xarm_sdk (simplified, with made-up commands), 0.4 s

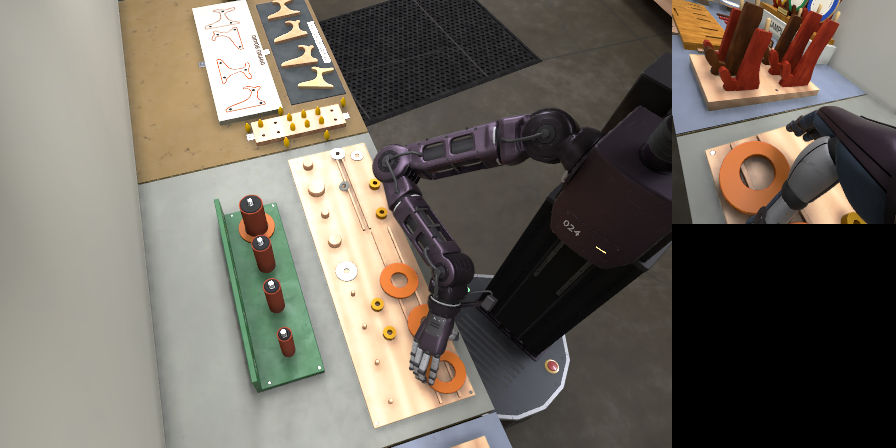R 413 -38 59, -4 34 -94, 98 21 3, 81, tips 13 -17 100, 17 93 102, 3 96 102, -10 97 99, -24 94 81. Base. Camera 761 17 1028, -35 -39 -85, -75 66 1
arm.set_servo_cartesian([412.7, -38.1, 58.7, 177.9, -20.2, 102.6])
arm.set_gripper_position(850)
arm.move_thumb(12.9, -17.0, 99.7)
arm.move_index(17.3, 93.3, 102.4)
arm.move_middle(3.1, 96.5, 101.7)
arm.move_ring(-10.3, 96.7, 98.7)
arm.move_little(-23.8, 94.1, 81.4)
base.move(0.0, 0.0, 0.0)

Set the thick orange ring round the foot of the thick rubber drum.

arm.set_servo_cartesian([412.2, -23.1, 52.0, 178.0, -20.1, 103.7])
arm.move_thumb(12.7, -16.5, 99.4)
arm.move_index(17.4, 97.0, 99.8)
arm.move_middle(3.1, 96.2, 101.1)
arm.move_ring(-10.3, 96.5, 98.1)
arm.move_little(-23.6, 93.9, 81.7)
base.move(-0.1, -0.1, 0.0)
